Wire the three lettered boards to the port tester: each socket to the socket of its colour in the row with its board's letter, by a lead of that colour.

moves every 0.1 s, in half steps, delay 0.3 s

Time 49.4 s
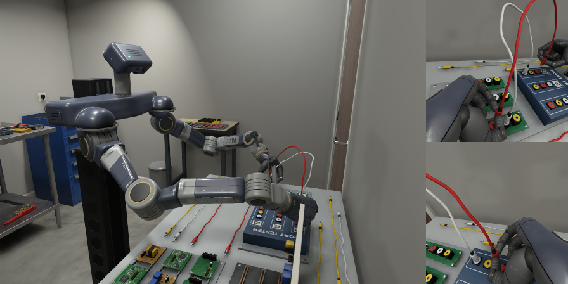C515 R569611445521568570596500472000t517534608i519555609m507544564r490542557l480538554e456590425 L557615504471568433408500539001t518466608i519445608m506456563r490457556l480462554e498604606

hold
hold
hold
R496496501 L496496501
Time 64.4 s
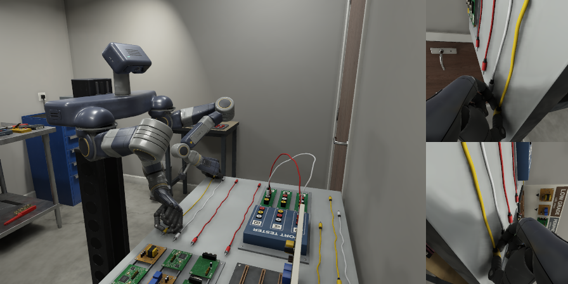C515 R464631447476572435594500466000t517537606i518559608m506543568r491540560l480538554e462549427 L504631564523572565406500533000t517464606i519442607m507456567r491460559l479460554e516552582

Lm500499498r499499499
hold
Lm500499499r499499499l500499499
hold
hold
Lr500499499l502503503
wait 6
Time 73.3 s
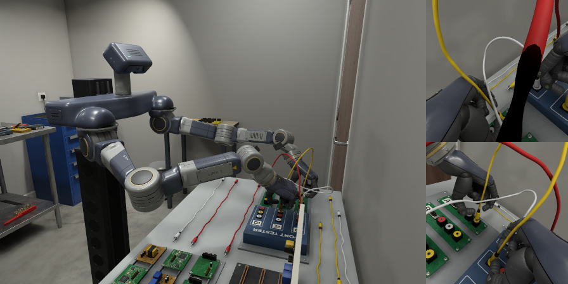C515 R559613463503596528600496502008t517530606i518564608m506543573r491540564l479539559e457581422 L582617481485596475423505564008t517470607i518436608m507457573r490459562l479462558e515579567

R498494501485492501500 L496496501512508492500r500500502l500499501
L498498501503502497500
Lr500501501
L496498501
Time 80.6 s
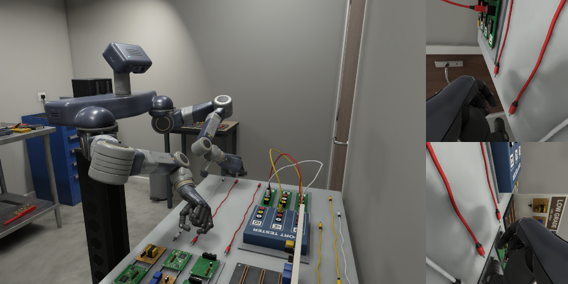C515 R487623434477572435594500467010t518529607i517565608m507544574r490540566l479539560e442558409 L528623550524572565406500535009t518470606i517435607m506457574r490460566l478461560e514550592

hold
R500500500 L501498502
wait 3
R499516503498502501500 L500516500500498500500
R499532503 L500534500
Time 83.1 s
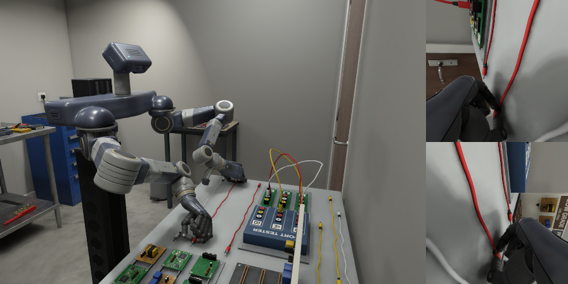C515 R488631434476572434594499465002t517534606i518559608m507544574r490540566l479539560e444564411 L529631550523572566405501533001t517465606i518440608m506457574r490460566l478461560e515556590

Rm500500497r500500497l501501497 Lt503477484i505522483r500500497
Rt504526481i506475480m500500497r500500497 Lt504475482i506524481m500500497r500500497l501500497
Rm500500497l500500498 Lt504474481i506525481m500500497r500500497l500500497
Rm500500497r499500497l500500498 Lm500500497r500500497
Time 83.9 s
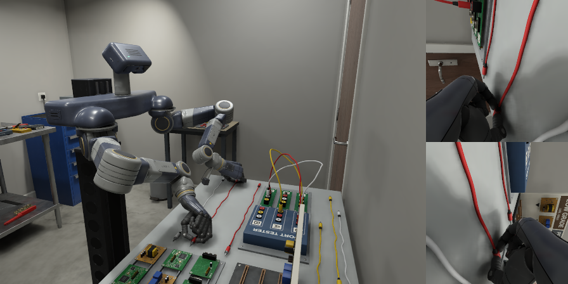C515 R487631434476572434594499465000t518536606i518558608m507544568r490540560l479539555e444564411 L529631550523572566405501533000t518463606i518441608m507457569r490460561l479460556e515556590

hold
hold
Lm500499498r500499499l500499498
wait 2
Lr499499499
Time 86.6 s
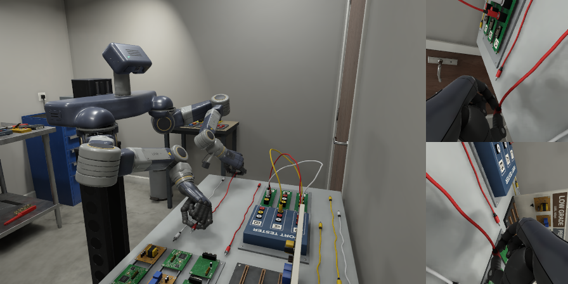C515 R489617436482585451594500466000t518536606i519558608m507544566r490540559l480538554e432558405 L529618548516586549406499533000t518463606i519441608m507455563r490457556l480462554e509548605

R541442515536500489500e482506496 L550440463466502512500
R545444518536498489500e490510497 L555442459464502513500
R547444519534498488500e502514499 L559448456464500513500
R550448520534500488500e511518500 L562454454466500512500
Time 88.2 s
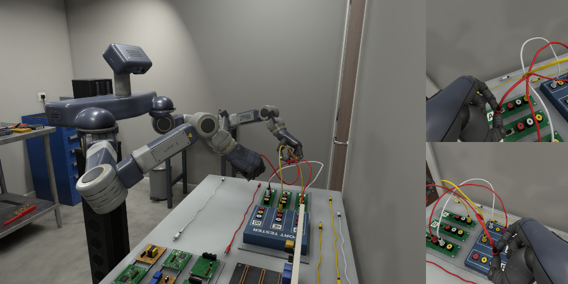C515 R532585457514586548595501470000t518536606i518558608m507544566r490540559l480538554e435574407 L578595509479586454408498538000t518463606i519441608m507455563r490457556l480462554e512573600

R566576494520500491500e522558532 L510554456479500507500
R557582488513500495500e522546532 L505554466487500505500
R541574490e518534527 L503548478
R523562494501500497500e512528521 L500542489497498499500
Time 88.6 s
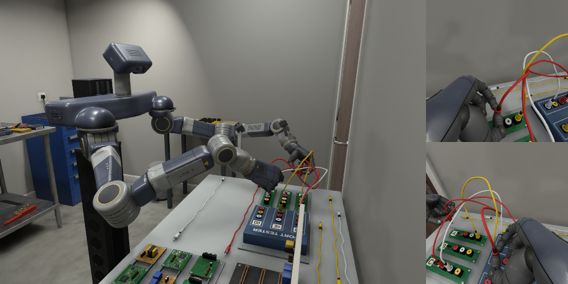C515 R548594459520572567596501471000t518536606i519558608m507544566r490540559l480538554e441587413 L585604498472571436408499539000t518463606i519441608m507455563r490457556l480462554e514582589

R511546496 L501530496
R503532497 L498520501
R500514500 L498508501
hold
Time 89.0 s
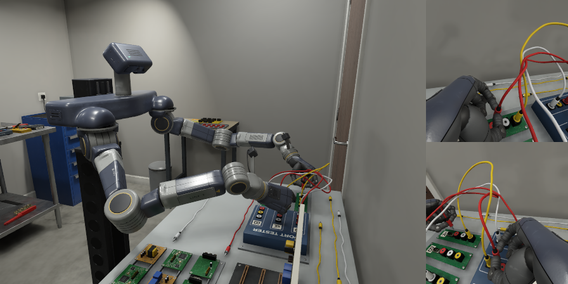C515 R556610457521568570596500472000t518536606i519558608m507544566r490540559l480538554e444595418 L586614493471568433408500539000t518463606i519441608m507455563r490457556l480462554e513589583

R498498501
hold
hold
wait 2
L496498501
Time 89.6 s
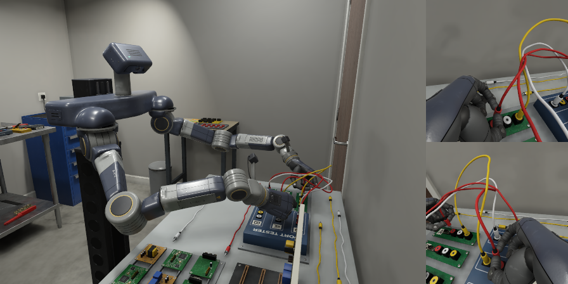C515 R557613457521568570596500471000t518536606i519558608m507544566r490540559l480538554e444597419 L586616493472568433408500538000t518463606i519441608m507455563r490457556l480462554e512590583

hold
L496498501
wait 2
R498500501497500499500 L496500501
R499504503495500498500 L494504502499500498500
R497506503 L494506502
R496506501 L496504501
R498506501 L498506501
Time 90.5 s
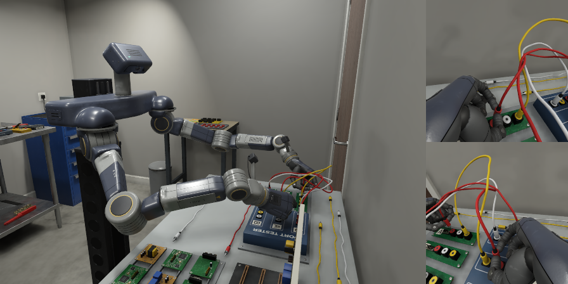C515 R557613457522570569596499471000t518536606i519558608m507544566r490540559l480538554e444597419 L586617493472568432408500538000t518463606i519441608m507455563r490457556l480462554e512591583

R498508501 L496508501
R498510501 L496510501
R498512501 L498512501
R498516501 L498514501
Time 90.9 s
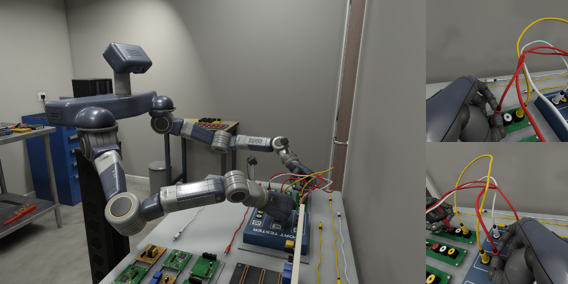C515 R557615457522570568596498471000t518536606i519558608m507544566r490540559l480538554e444598420 L586618493472568432408501538000t518463606i519441608m507455563r490457556l480462554e512592583

R498518501 L498518501
R499514503
hold
hold
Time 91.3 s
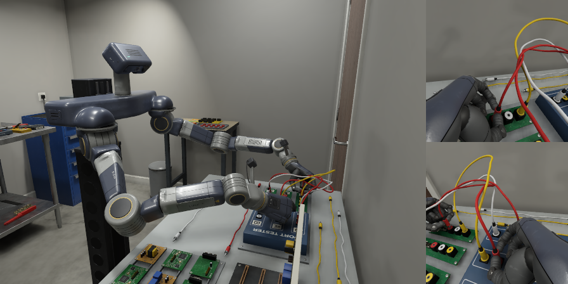C515 R557617457522569568596498471000t519536606i519558608m507544566r490540559l480538554e444599420 L586620493473568432408501538000t518463606i519441608m507455563r490457556l480462554e511593583

hold
R498504501t501514491i503486491l499500500 L496504501t501486491i502515491l499500500
R498498501t499500500i500499500l500500501 L496498501t499500500i500501500l500500501
R498496501t500498500i500501500l501500500 L498496501t500501500i499498500l501500500
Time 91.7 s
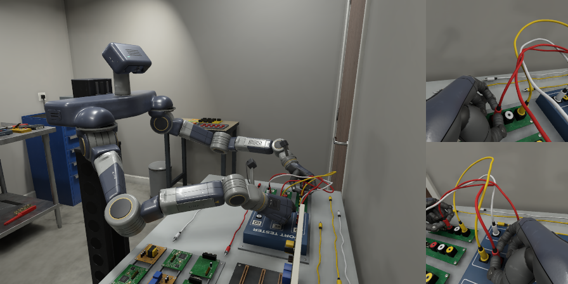C515 R557617457522569568596498471000t519536606i519558608m507544566r490540559l480538554e444600420 L586620493473568432408501538000t519463606i519441608m507455563r490457556l480462554e511593582

R496496501498500501500t500497500i500503500l501500500 L498494501501502497500t500503500i498497500l501500500
R496494501490496501500t501496500i500504500 L497492499508506493500t500504500i499496500
R499490503479488501500t500496500i500505500m500500502r500500502l500500501 L497490499517512488500t500505500i499496500m500501503r500501502l500500501
R501486502465480502500t499497500i499503500m500499505l500500503e530450494 L497486499529518479500m500501506r500502506l500500502
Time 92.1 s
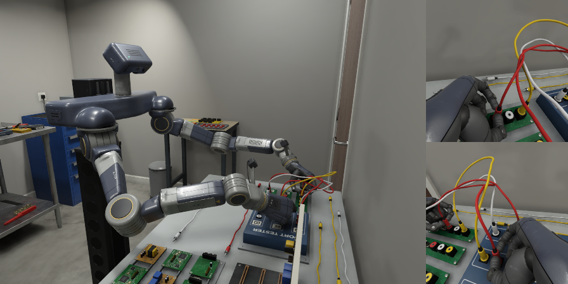C515 R557617457522570568596498471002t519534607i518559608m507544566r490540559l479538554e444599420 L586620494472569433408501539002t518464606i519440608m507455563r490457556l479462554e511593583

R501484502455476503500m500500506 L499482496539524471500t499502500m500500506r500501504l500499504
R499482504446472504500m499500505r500500502 L497480497546530469500m500500506r500503504
R499482504443468506500m499500503r500500502l501500502 L497482497550532467500m500501505r500502504l500499503e514438461
R499482504444470505500m500500502r500500502 L497482497547530466500m500501504e512444462
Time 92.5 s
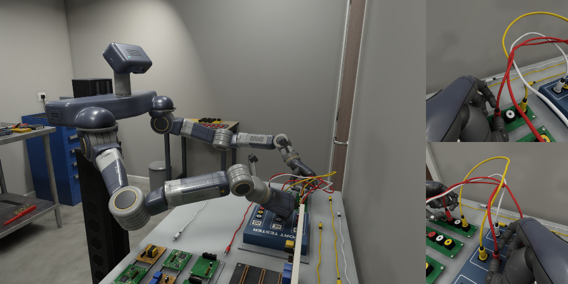C515 R557615456514583555598495482008t518530606i518563608m507543569r490540561l479538556e447594419 L586619494475582448413505549008t518469606i518436608m507456567r490458560l479462556e513588581

R499484504448472504500r500500502 L497484497544528467500e508452463
R498488505456478503500r500500502l500501501 L495488498536522475500r500499502e504466469
R497492503469484503500r500500502 L496490499524516483500
R499496503485492501500 L496494501512508492500
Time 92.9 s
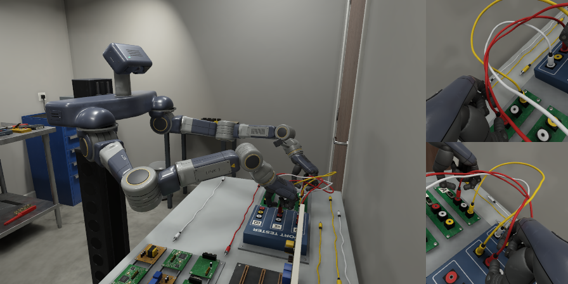C515 R557613456502598518600497507008t518530606i518564608m506543573r490540563l479538558e455580420 L587616494490598485428503569008t518470606i518436608m507457573r490461564l478461559e516576574

Rr500500501l500501501
R498498501500500500500
L496500499500500500500
hold
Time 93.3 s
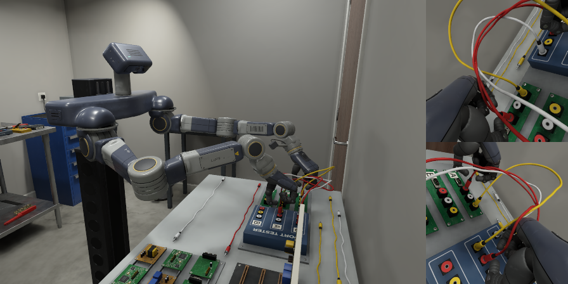C515 R557611455500600499599500517009t518530606i518564608m507543574r490540566l479539559e459573423 L587614495500600501435499576008t518470606i518436608m507457574r490460566l479461559e517571570

hold
L498498501
Rt499504500i500496500 Lt500496500i500505499
R496504501500498500500t500505500i501495500 L498502501
R496506501502496499500t500504500i501495500 L498508501497502499500i500505500
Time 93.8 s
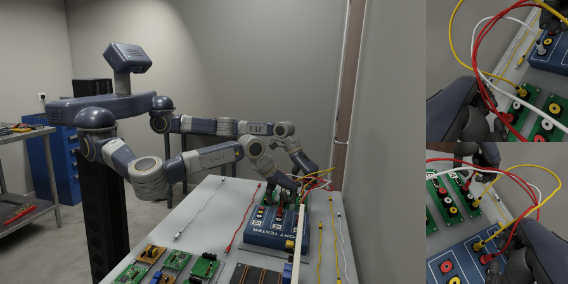C515 R557611455500600499599500517009t518530606i518564608m507543574r490540566l479539560e459573423 L587614495500600501435499576008t518470606i518436608m507457574r490460566l479461559e517571570

R498504501t500502500i501495500 Lt500498500i501505500
Rt500501500i500495500 Lt500498500i501505500
Rt500502500i500495500 Lt500498500i501505500
Rt500502500i501495500 Lt500498500i500505500
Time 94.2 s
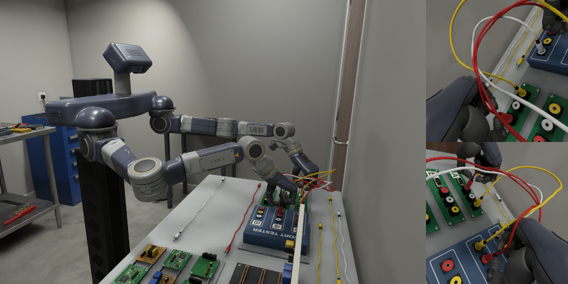C515 R557612456500600500598500519002t518535606i519559608m507543574r490540566l479539560e459574422 L587616494500600500436500577002t518466606i518441608m507457574r490460566l479461559e517571570

R496502501t500503500i500499500 L496500501t500497500i500502500
R496506501t500501499i500497499l500500499 L496506501t500499499i500502498
R496514501t501504497i501494497m500500497r500500497l500500497 L496516501t501496498i501505497m500500498r500500497l500499498
R498524501t500505497l501500497 L496524501i501506497m500500497l501500497
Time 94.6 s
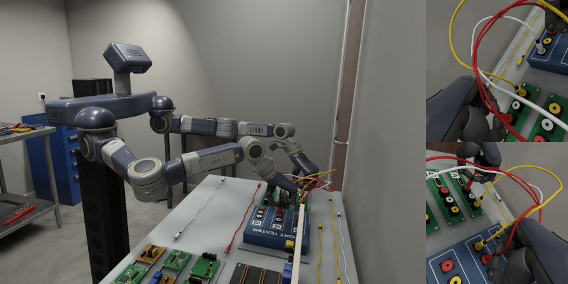C515 R557612456500600500598500519000t518536607i519554609m507543574r490540566l479539560e459574422 L587616494500600500436500577000t517464607i519446609m507457574r490460566l479461559e517572570

R498530501m500500497r500500497 L496530501t501495498m500500497r500500497l501499497
R497538499m500500497r500500497l501501498 L496536501m500500497r500500497l501499498
R497546499m500500497l501500498 L499544503m500500497r500500497l501500498
R497554497t501505499m500500497r500500497l500500498 L499546503m500500497r500500497l500500498
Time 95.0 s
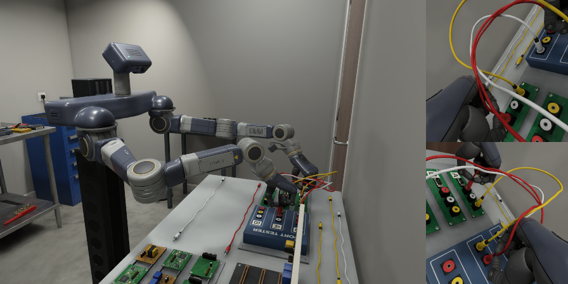C515 R557614456501600501598499519000t518536606i519554607m507544571r490540563l479539557e459576423 L587617494501600499436501577000t518464606i519446607m507456571r490460563l479461557e517573571

R496550499m500500497r500500497l500500498e498514501 L499546503
Lm500500497r500499497l500500498
Rm500500497r500501497l500501498 L499544503504500505500
Lm500500497r500499498l500499498
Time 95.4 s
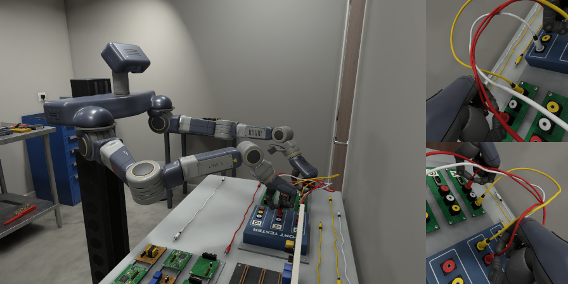C515 R557615456503600501598497518000t517536604i519555606m507544567r490540560l479540555e459577423 L587619494502600498436503577000t518464604i519445606m507456568r490460560l479460554e516574570

hold
R496542501m500501498r500501499l500501499 L496542501m500499498r499499498
R496526501 L496526501
R496510499 L496510501r500499499l500499499
R494492500r499501499l500500499 L496492501
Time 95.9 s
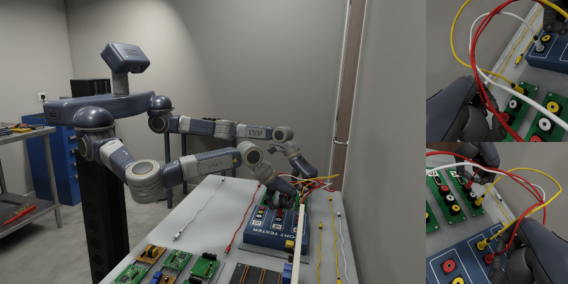C515 R557615456503600501598497518000t517536604i519555605m507544564r490541557l478541552e459577423 L587619494502600498436503576000t518464604i519445606m507456564r490459557l478459552e516574569

R494478500 L497478503
R492478501r500501499 L495478504
Rt501505498 Lt500496498
Rr500501500 Lt500495498
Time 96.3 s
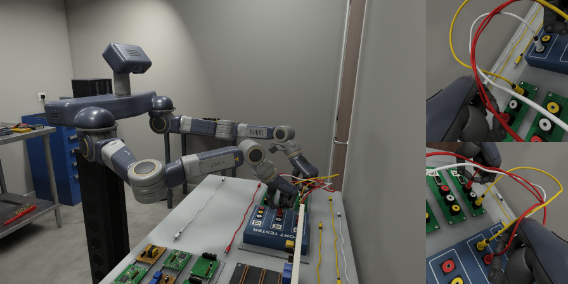C515 R557615456500600501598500519000t517536606i519554608m507545562r490542556l478542551e459576423 L587618494500600500436500577000t518464606i519446607m507455563r490458556l478458551e517574570

Ri501494496 Lt500496498
Rt500504498i501493496 Lt500495498i501505497
hold
Li501506497
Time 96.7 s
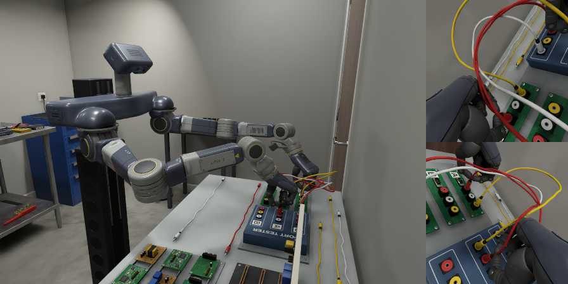C515 R557612455500600500598500518000t518538606i519554609m507545562r490543556l478542551e459575422 L587616494500600500436500577000t518463606i519447608m507455563r490458556l478458551e517572571

R496494501i501494496 L496494501i501505497
R495488498t501500499i501499497m500499504r500498502l501499502 L498486507t500499498i500500498m500500502r500501502l501501502
R488478491t500494501i499507498m500499506r500499504l501498505 L496478514t500505501i499493499m500501504r500502506l501501503
R479466484497500499500t500491501i499511499m500500507r500498509l501498507 L492466526501498497500t500508500i499489499m499501510l501502507e503482520
R467460480496502499500i499510500m499500506e483476481 L484462538503498497500i499490500e503480537
R448458478492506501500m500500502l500500504 L466460554507496495500i499493500r500500502l500501504e501478561
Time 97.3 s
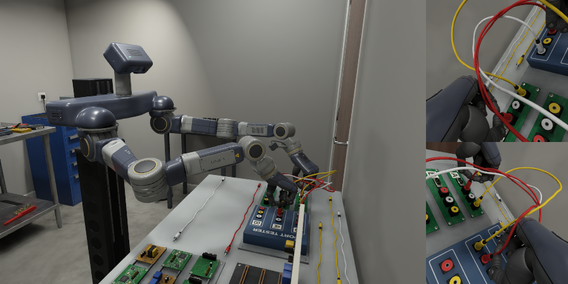C515 R557612455499600500598500518000t517538606i519554609m507544563r490543556l478541551e459574422 L587615495500600500436500577000t518463607i519447609m507455563r490458556l478458551e517572571

R428458477488508502500m500500504r500500502l500500502 L447460566511492494500i500498500m500500502r500500502
R416464483486508503500 L428466572513490493500r500500502l500500501
R408474492484510503500 L417474570514490493500i500501500m500500501r500500502l500500501
R406484498482512502500e451476471 L411484566516488492500r500500502e478474574
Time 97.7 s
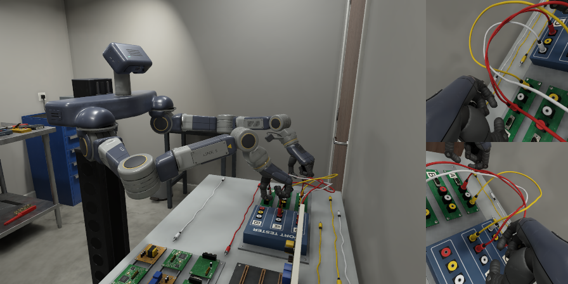C515 R550604451500600497599501516009t517530607i518565608m506544571r490541565l479539558e454569417 L584607502503600502434500575009t518470607i518435608m506456573r490460562l479460558e517568581

R404490500482512502500e453472474 L410490564516488490500e474470569
R404496500480512503500e457474479 L410496562516486490500e473472561
R404500500480514503500e463476486 L407500561517486490500e476472545
R404506500478514504500e469476490 L406502559519486489500e479474535
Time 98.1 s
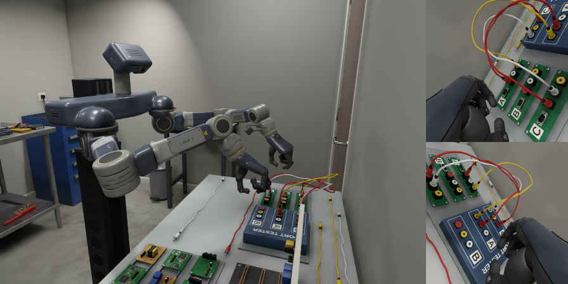C515 R530598448498599485600503509010t517530607i518565608m506544574r490541566l478539559e442564409 L567601518509599513428497570010t518471607i518435608m506457574r490460565l479461559e513563600

R404510500476514504500e474474492 L406506559521484488500e482474528
R404516500475516502500e482474496 L406510557521482488500e486470515
R404520498473516503500e489474500 L408514556521482488500e494478502
R404524498473516503500e501476504 L407518554523482487500e505488490
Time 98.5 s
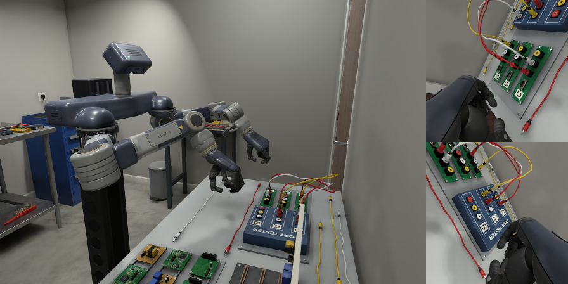C515 R510597447495595470600505498010t517530607i518565608m506544574r490541566l478539559e433559405 L548601532516595526421496561010t518471607i518435608m506457574r490460566l479461559e507557612

R404528500473518503500e515480507 L406522553523482487500e514488474
R406534499474518505500e531478515 L406528553523482487500e519474451
R410540498474518505500e547470524 L409536549522482486500e527458427
R415552499473516503500e569460539 L415546547522484486500e533454397
